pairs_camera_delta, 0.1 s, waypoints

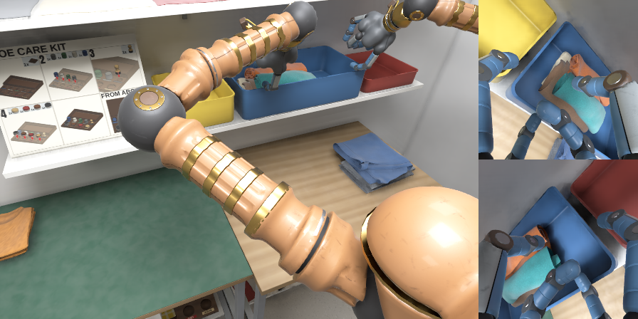R 396 -394 1097, -33 9 94, 24 97 -1, 78, tips 0 -42 179, 90 0 179, 0 55 179, 23 0 137. L 71 -294 969, -22 6 97, -24 -97 1, 78, tips 0 42 179, 90 0 179, 0 -55 179, 23 0 137. Base. Camera 920, 1 -77 -64

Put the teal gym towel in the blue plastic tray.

R: position x=+23 y=-1 z=+1 rotation rx=-0.7 ry=+0.1 rz=+0.0 grip=-1 thumb thumb_x=+0 thumb_y=+1 thumb_z=+0 index index_x=+0 index_y=+0 index_z=+0 middle middle_x=+0 middle_y=+0 middle_z=+0 ring ring_x=+0 ring_y=+0 ring_z=+1 | L: position x=-10 y=+10 z=-13 rotation rx=-0.6 ry=-0.1 rz=+0.0 grip=+1 index index_x=+0 index_y=+0 index_z=+0 middle middle_x=+0 middle_y=+0 middle_z=+0 ring ring_x=+0 ring_y=+0 ring_z=+0 | base forward=+1 left=+0 turn_left=+0.0
